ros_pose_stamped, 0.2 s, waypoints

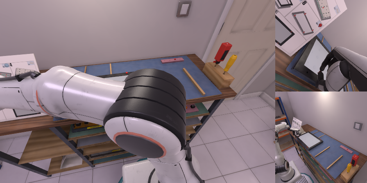R 434 381 75, 0 -35 -94, 99 -14 5, 0, tips 25 52 155, 26 80 157, 9 64 92, -15 60 82, -31 59 74. Base. Head -11 46. Camera 20 142 538, 68 -14 -72, -20 -98 0
pose: {position: {x: 0.4335, y: 0.3812, z: 0.0752}, orientation: {x: 0.746, y: 0.642, z: -0.115, w: 0.133}}
gripper: {position: 0.0000}
thumb: {thumb_x: 0.0245, thumb_y: 0.0523, thumb_z: 0.1545}
index: {index_x: 0.0258, index_y: 0.0800, index_z: 0.1567}
middle: {middle_x: 0.0094, middle_y: 0.0638, middle_z: 0.0916}
ring: {ring_x: -0.0147, ring_y: 0.0597, ring_z: 0.0815}
little: {little_x: -0.0312, little_y: 0.0586, little_z: 0.0739}
base: {forward: 0.0000, left: 0.0000, turn_left: 0.000}
head: {pan: -0.200, tilt: 0.801}

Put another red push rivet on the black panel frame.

pose: {position: {x: 0.4198, y: 0.4107, z: 0.0744}, orientation: {x: 0.746, y: 0.643, z: -0.116, w: 0.128}}
gripper: {position: 0.0005}
thumb: {thumb_x: 0.0252, thumb_y: 0.0562, thumb_z: 0.1526}
index: {index_x: 0.0266, index_y: 0.0757, index_z: 0.1546}
middle: {middle_x: 0.0094, middle_y: 0.0634, middle_z: 0.0918}
ring: {ring_x: -0.0145, ring_y: 0.0592, ring_z: 0.0816}
little: {little_x: -0.0306, little_y: 0.0585, little_z: 0.0737}
base: {forward: -0.0002, left: 0.0000, turn_left: 0.000}
